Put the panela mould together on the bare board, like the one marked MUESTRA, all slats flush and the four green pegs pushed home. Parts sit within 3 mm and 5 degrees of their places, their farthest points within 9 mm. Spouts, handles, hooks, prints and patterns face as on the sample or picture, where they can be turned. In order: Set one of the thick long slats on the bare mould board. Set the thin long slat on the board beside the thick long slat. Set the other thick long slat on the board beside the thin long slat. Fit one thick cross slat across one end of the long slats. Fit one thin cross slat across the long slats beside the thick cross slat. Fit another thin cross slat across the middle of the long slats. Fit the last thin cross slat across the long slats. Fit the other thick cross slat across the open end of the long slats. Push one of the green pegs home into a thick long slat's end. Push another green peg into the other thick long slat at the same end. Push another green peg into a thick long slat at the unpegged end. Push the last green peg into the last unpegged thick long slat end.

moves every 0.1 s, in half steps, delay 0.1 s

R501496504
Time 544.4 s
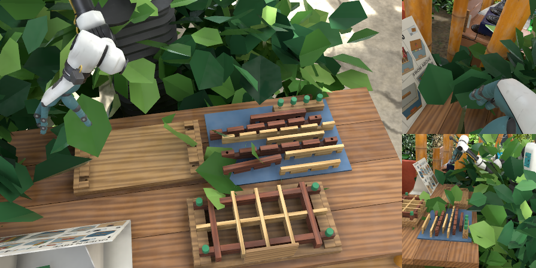C557 R401715403506592461401500485096t515488623i521606624m504606625r487607622l472604602e411721486

hold
Ri501500500r500489501l500498501
Ri502500500m501500500r500458494l502476507
R501496502m502500500r502436467l506446496
Rm502500500r503448447l507438468
Ri501500500r502476454l504461454
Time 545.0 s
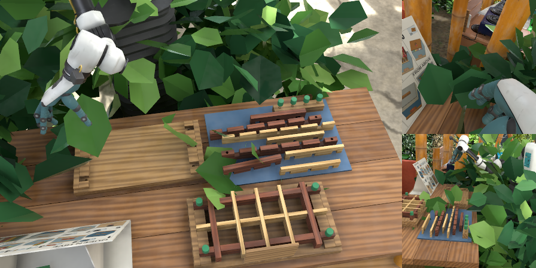C557 R401716403506592461401500485096t515488623i523605624m505606625r488551604l476565606e411721486

Rr501496475l502487462
Rr500500493l500501483
hold
Rr500500498 B502503502
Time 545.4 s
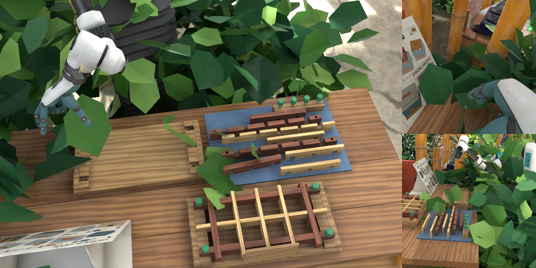C557 R401715403506592461401500485096t515488623i524605624m506606625r490540568l478539561e411721486

Rl501500499 B505511509
B510522518
B516534527
B520544534
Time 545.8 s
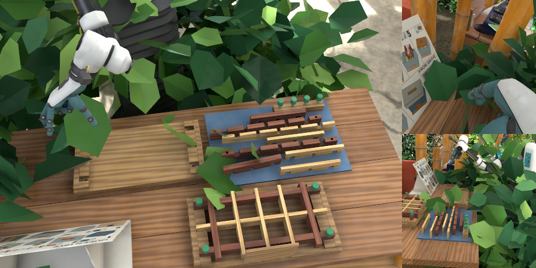C557 R412715402508592462402501481096t515488623i524605624m506606625r490540566l479539560e425721486

B523552540
B526557545
B527560547
B527561548
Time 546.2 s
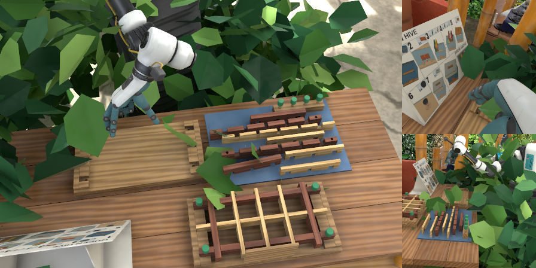C557 R460715402512592463405500470096t515488623i524605624m506606625r490540566l479539560e461721487

B526560547
B524555544
B522549539
B518541533
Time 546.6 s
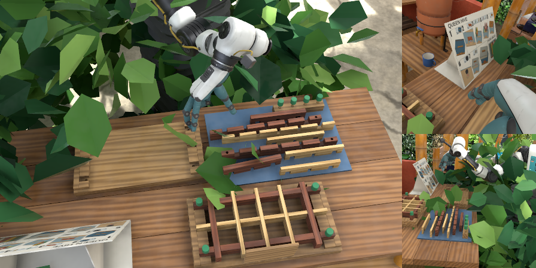C557 R509715409517592465410500457096t515488623i524605624m506606625r490540566l479539560e498721492

B514531525
B509520516
B505509507
hold
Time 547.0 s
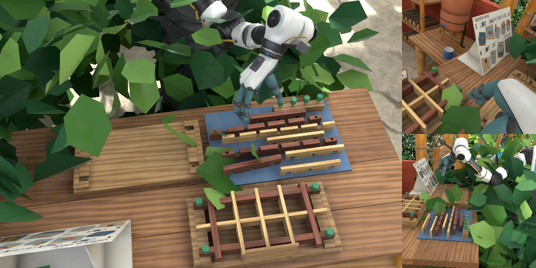C557 R533715415519592466413500452096t515488623i524605624m506606625r490540566l479539560e512722496

hold
hold
hold
hold
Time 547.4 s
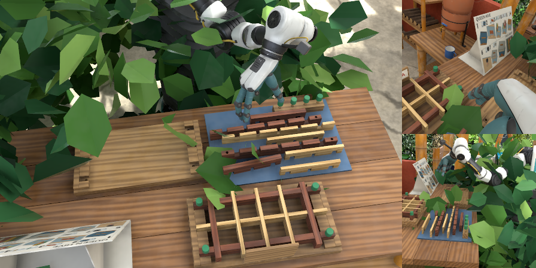C557 R531716414519592466413500452096t515488623i524605624m506606625r490540566l479539560e512721496

R505496506
hold
hold
R497506505496490495500t500504501i500494501m500495500
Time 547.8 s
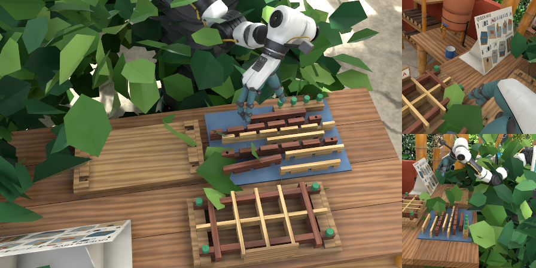C557 R533716414519592466413500451096t515488623i524605624m506606625r490540566l479539560e512721496

R498516510495480491500t500512501i500485501m500488500
R498528513494470487500t500511501i500486501m500488500
R496530514493466485500t500513500i500489500m500488500
R494534515491464484500t500512500i500489500m500488500
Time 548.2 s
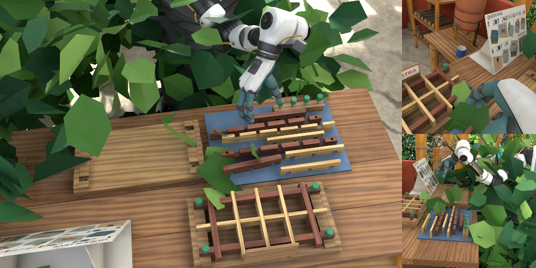C557 R533720416530589467421504439079t515499624i524591626m506595625r490540566l479539560e508731499

R496532514491464484500t500513500i500489500m500488500
R498532513491464484500t500513500i500489500m500488500
R496534511491464484500t500512500i500488500m500488500
R495534512491464484500t500510500i500488500m500488500
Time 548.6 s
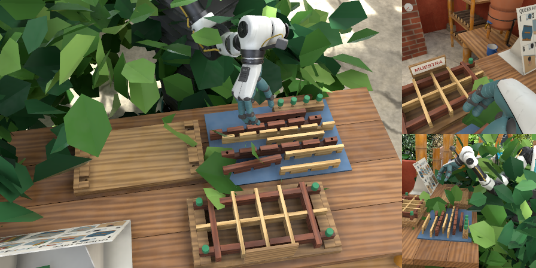C557 R532727418548583471439508421051t515514624i524578626m506580625r490540566l479539560e497743502

R495534512491462484500t500509500i500494500m500488500
R496534511491462484500t500508500i500495500m500495500
R496534511491462484500t500503500i500497500m500496500
R496534511491464484500t500503500
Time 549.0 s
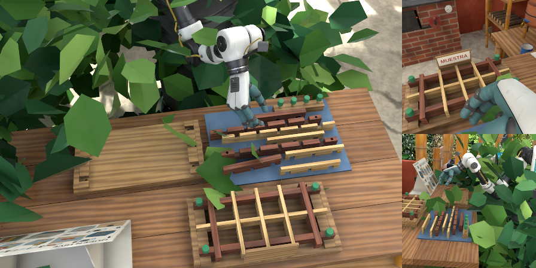C557 R532734420563576481462508408029t515525624i524569626m506568625r490540566l479539560e480753504

R498534513490464482500t500507499i500495499m500494499r500501499l500500499
R498534513492464481500t500502500i500499500m500499500r500501500
R499532511493464482500
R498532510491464484500i500502500
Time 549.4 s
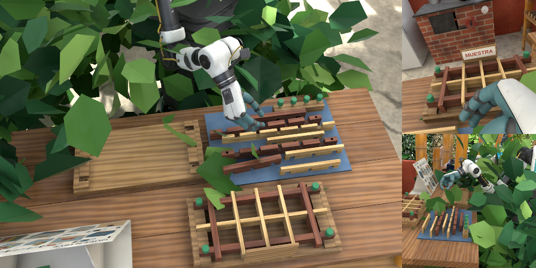C557 R532741422574567494487506401021t515529624i524565625m506565625r490540566l479539559e460756504

R499532508493464485500
R498528507494470487500
R500518506495480488500
R498508504498490494500
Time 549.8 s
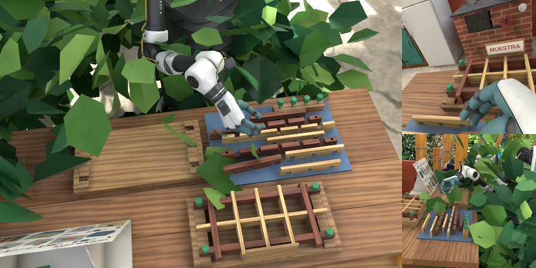C557 R532747424580559509510501400024t515527624i524566625m506566625r490541566l479539559e446755503

R500502503499496498500
hold
hold
hold
